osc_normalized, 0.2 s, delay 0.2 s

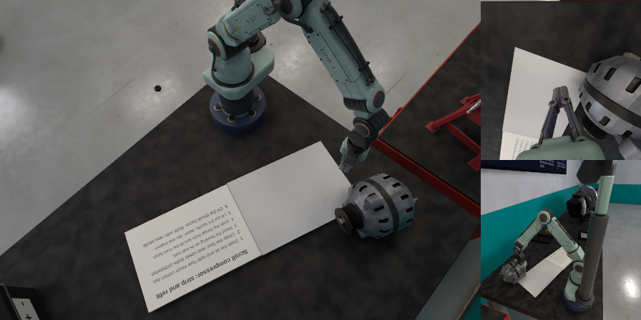R 364 13 103, -1 0 -100, 97 26 0, 0. Camera 439 -350 801, -36 26 -90, 71 70 -8

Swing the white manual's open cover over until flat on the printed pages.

[0.004, 0.003, -0.005, 0.000, 0.000, 0.000, 1.00]
